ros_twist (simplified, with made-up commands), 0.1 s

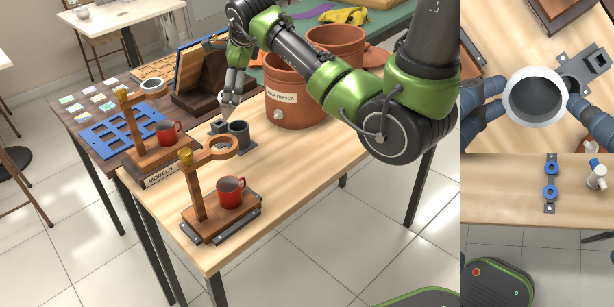R 424 -175 173, 43 25 -87, 50 -87 0, 126, tips 0 -75 146, 12 74 147, -12 74 147. L 508 385 202, 10 28 -95, 95 -31 0, 50, tips 0 33 145, 12 -34 147, -12 -34 146. Camera -232 554 628, 77 -15 -63, -29 -95 -12

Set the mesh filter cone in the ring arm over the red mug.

right_twist: {linear: {x: 0.000, y: 0.000, z: 0.000}, angular: {x: 0.00, y: 0.00, z: 0.00}}
right_gripper: {position: 0.126}
right_thumb: {thumb_x: 0.000, thumb_y: 0.000, thumb_z: 0.000}
right_index: {index_x: 0.000, index_y: 0.000, index_z: 0.000}
right_middle: {middle_x: 0.000, middle_y: 0.000, middle_z: 0.000}
left_twist: {linear: {x: -0.171, y: 0.079, z: 0.152}, angular: {x: 0.07, y: -0.02, z: 0.00}}
left_gripper: {position: 0.036}
left_thumb: {thumb_x: 0.000, thumb_y: 0.000, thumb_z: 0.000}
left_index: {index_x: 0.000, index_y: 0.000, index_z: 0.000}
left_middle: {middle_x: 0.000, middle_y: 0.000, middle_z: 0.000}
